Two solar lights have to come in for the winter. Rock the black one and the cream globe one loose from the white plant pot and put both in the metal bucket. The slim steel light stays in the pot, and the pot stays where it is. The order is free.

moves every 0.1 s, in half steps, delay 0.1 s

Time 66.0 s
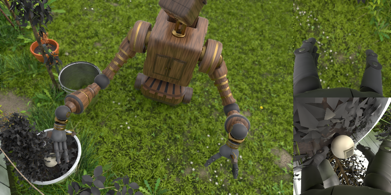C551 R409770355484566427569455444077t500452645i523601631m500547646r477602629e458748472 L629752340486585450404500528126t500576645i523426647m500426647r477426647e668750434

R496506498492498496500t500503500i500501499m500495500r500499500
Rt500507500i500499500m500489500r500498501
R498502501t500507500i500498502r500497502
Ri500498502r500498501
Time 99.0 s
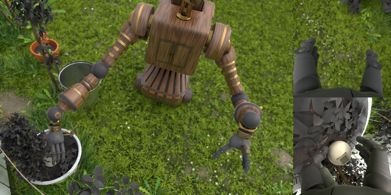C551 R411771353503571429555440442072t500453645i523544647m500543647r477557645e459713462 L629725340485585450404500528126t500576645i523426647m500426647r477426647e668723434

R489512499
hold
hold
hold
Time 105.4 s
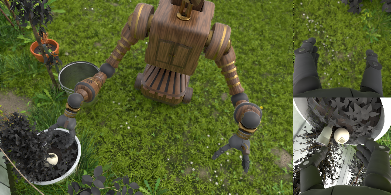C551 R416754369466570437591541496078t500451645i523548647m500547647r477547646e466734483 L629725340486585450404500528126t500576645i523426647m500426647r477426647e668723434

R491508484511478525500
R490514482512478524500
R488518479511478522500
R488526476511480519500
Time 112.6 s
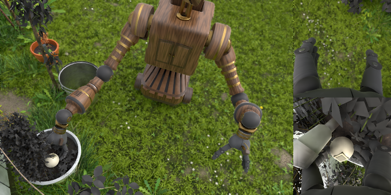C551 R408770355472575441577555533059t500460644i523556647m500537646r477538646e466721464 L629725340486585450404500528126t500576645i523426647m500426647r477426647e668723434

hold
R495500510
hold
R494500508505498503500
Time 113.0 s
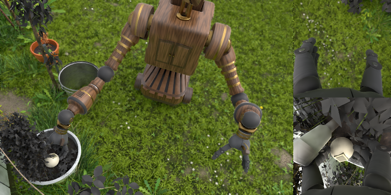C551 R408770355470575442577555532058t500461644i523555647m500536646r477537646e466721464 L629725340486585450404500528126t500576645i523426647m500426647r477426647e668723434

R495500504504498502500
R497500500500500500500t500509499i500492500m500496500r500496500
Rt500503500i500497500m500498500r500498500
Rt500499500i500501500m500501500r500501500
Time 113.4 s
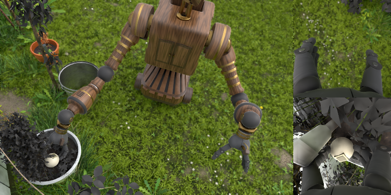C551 R408770355470575441577555531059t500461645i523556647m500537646r477538646e466721464 L629725340486585450404500528126t500576645i523426647m500426647r477426647e668723434

R498500501t500498500i500502500m500502500r500502500
Rt500496500i500503500m500503500r500503500
Rm500503500r500503500
Rt500497500
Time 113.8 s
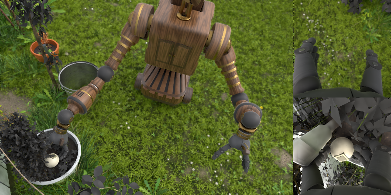C551 R408770355470575441577555531064t500458645i523559647m500540646r477541645e466721464 L629725340486585450404500528126t500576645i523426647m500426647r477426647e668722434

R498502501t500497500r500502501
R498502501503498500500i500502500
R497504497500492497500
R495506494498484491500
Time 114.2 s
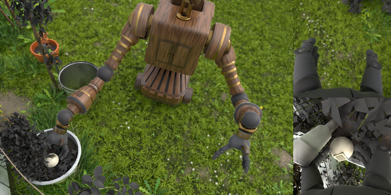C551 R407770354473576440578554533066t500456644i523560647m500540646r477543646e465720464 L629725340486585450404500528126t500576645i523426647m500426647r477426647e668723434

R495508491497478490500r500499500
R495508491497478490500r500498500
R495508494496486493500i500498500
R497508497499492498500
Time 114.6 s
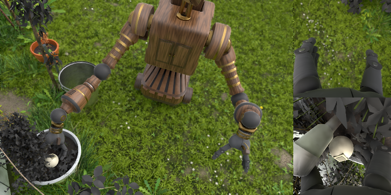C551 R407770353487576436577548541068t500456644i523562646m500541646r477544646e461714461 L629725340485585450404500528126t500576645i523426647m500426647r477426647e668723434

Ri500497500r500497499
Ri500496500
R499506498500496500500t500495500i500498501m500505500r500501500
R501506502500498500500t500494501m500506501r500502501
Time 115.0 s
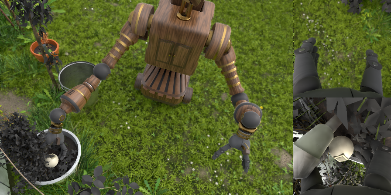C551 R407771353486576436577548541069t500455644i523562646m500541646r477543645e461714461 L629725340486585450404500528126t500576645i523426647m500426647r477426647e668723434

R503506503500498500500t500494501i500499501m500505500r500503501
R504506502502494499500t500494500m500503500r500503501
R502506499500490497500t500497501m500499500r500499501
Rt500505500i500499500m500497500r500495500
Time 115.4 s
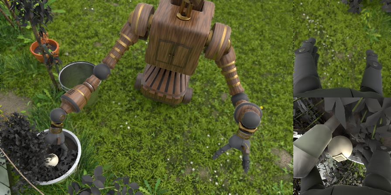C551 R408771353488576436577547542076t500452645i523560647m500545647r477546647e461714461 L629725340486585450404500528126t500576645i523426647m500426647r477426647e668723434

Rt500511500i500496500m500494500r500492500
Rt500517499i500493501m500492500r500490500
Rt500515499r500492500
Rt500512499m500497500r500494500
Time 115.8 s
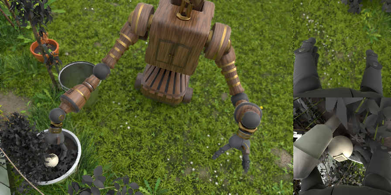C551 R407771353488576436577548542066t500456645i523560647m500539647r477541647e461714461 L629725340486585450404500528126t500576645i523426647m500426647r477426647e668723434

R499504498501500502500t500507500i500495501m500500499r500497500
R496500498501504502500i500492501r500498500
R495500497500504500500t500511499i500489501m500497500r500495499
Rt500512499i500487501m500496500r500493499
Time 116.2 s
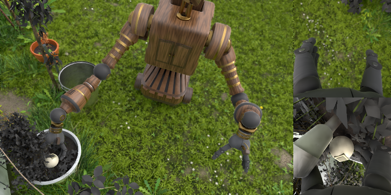C551 R407770353485576436579548539063t500459645i523561647m500540646r477542647e461715462 L629725340486585450404500528126t500576645i523426647m500426647r477426647e668723434

R500502500502506506500t500514498i500484501m500492500r500489499
R504502505506514510500i500487501m500491499
R505500506508520509500
R502500506508524506500i500488501r500493500
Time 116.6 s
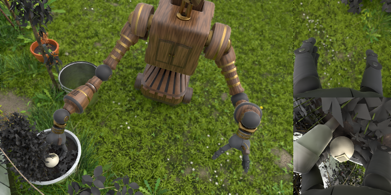C551 R408770354474577441580551531061t500460645i523557647m500538646r477538646e465719463 L629725340486585450404500528126t500576645i523426647m500426647r477426647e668723434

R501500504507518502500i500487500
R500502500504508502500
hold
R499500498
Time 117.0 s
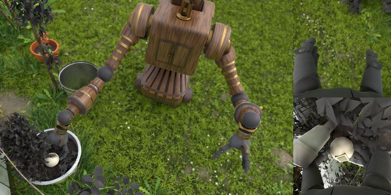C551 R408770355470577444582551527059t500460645i523556647m500537646r477538646e466720463 L629725340486585450404500528126t500576645i523426647m500426647r477426647e668723434

Rt500513498i500490500m500494500r500493500
Rt500510499i500492501m500496500r500494500
Rt500504500i500497500m500498500r500498500
Rt500499500i500501500m500501500r500501500
Rt500498500i500502500m500502500r500502500
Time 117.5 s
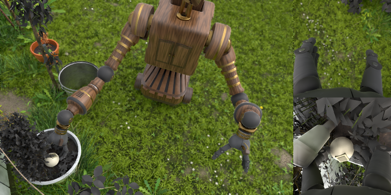C551 R408770355470577444582551527060t500460645i523557647m500537646r477539646e466720463 L629725340486585450404500528126t500576645i523426647m500426647r477426647e668723434

Rt500496500i500503500m500503500r500503500
Rt500496500i500503500m500504500r500504500
Rt500488500i500508500m500511500r500512501
Rt500487500i500509499r500513501
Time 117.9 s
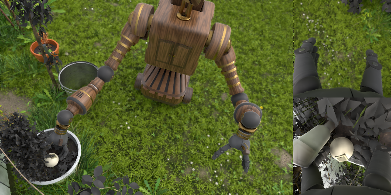C551 R407770355470578444582551527067t500456645i523560647m500541646r477542645e466719462 L629725340486585450404500528126t500576645i523426647m500426647r477426647e668723434

R502502499t500488500i500509499m500508500r500512501
Rt500491499r500508500
R503504500501498502500i500505498m500504500r500506500
R500506497499488498500t500501500i500495499m500503500r500502500
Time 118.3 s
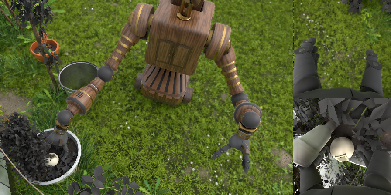C551 R407770355470578444581551528086t500445645i523567647m500548646r477553647e466719462 L629725340486585450404500528126t500576645i523426647m500426647r477426647e668723434

R498510491496478493500i500489500r500501500
R495512491496474493500t500503501i500500501m500498500r500498500
R496510493496476495500t500507501i500501501m500496500r500497500
R496508493496482498500
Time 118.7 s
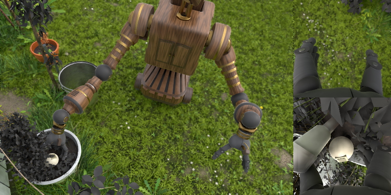C551 R407771354482577439580548537082t500448645i523563647m500548646r477552647e462716462 L629725340485585450404500528126t500576645i523426647m500426647r477426647e668722434

hold
Rt500502500i500499500r500498500
Rt500502500m500498500
Rr500497500
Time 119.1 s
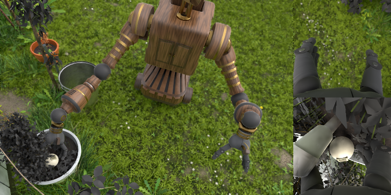C551 R407771353484576437579548538074t500453645i523565647m500545646r477551647e462715461 L629725340485585450404500528126t500576645i523426647m500426647r477426647e668723434

R499506496
R497502497498490501500
hold
hold
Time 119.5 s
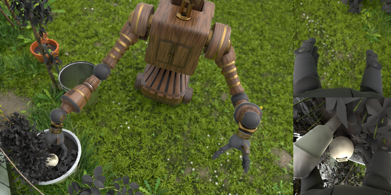C551 R407771353485576437579548539071t500454645i523565647m500543646r477551646e461714461 L629725340486585450404500528126t500576645i523426647m500426647r477426647e668723434

hold
hold
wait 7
R498496501500498500500
R500492506500502497500
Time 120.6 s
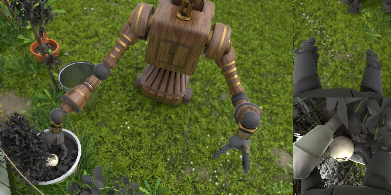C551 R407770353485576437579548538071t500455645i523564647m500543646r477550646e461715462 L629725340486585450404500528126t500576645i523426647m500426647r477426647e668723434

hold
Rt500502500i500498500m500498500r500497500
Ri500497500m500497500r500497500
Rt500504500r500496500
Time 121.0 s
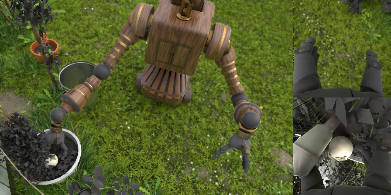C551 R407770354485576437580547537070t500455645i523563647m500543646r477549646e461715462 L629725340486585450404500528126t500576645i523426647m500426647r477426647e668723434

R500494500500498500500t500505499i500496500m500497500r500495500
Rt500506500i500495501m500497500
Rt500507499i500494501m500497500r500495500
Rt500507499i500493501m500496500r500494500
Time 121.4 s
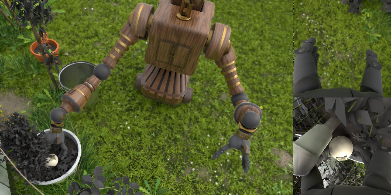C551 R407770354485576437580547537064t500458645i523562647m500539646r477547646e462716463 L629725340486585450404500528126t500576645i523426647m500426647r477426647e668723434

R498492501500502503500t500511499i500490501m500493500r500491500
R497488503501508504500t500508499r500492500
Rt500502500i500493500m500498500r500496500
Rt500495500i500497500m500502500r500502500
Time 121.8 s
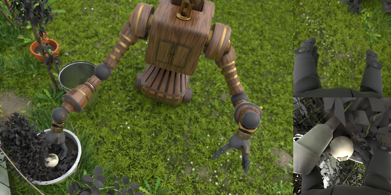C551 R407770354480576438581548534059t500461645i523561647m500537647r477543646e463718464 L629725340486585450404500528126t500576645i523426647m500426647r477426647e668723434

hold
Rm500501500
hold
hold
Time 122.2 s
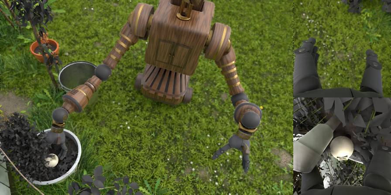C551 R407769354481576438581548534063t500458645i523563646m500539647r477545646e463718463 L629725340486585450404500528126t500576645i523426647m500426647r477426647e668723434

R497500500501500504500
R497506497504502507500t500500501i500494501m500499500r500498501
R500506497t500508499i500490501m500495499r500494500
R499506498t500517498i500485502m500491499r500489500
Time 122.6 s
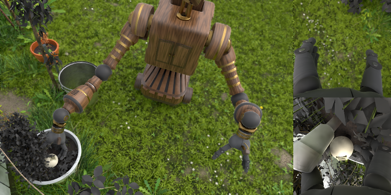C551 R407770354478576440580550533062t500458645i523562646m500538646r477545647e464718463 L629725340486585450404500528126t500576645i523426647m500426647r477426647e668722434

Rt500523496i500483502m500489498r500486499
Ri500483502m500490499r500486499
Rt500523495i500479501m500486498r500485499
R497504500500502503500t500523495m500484498
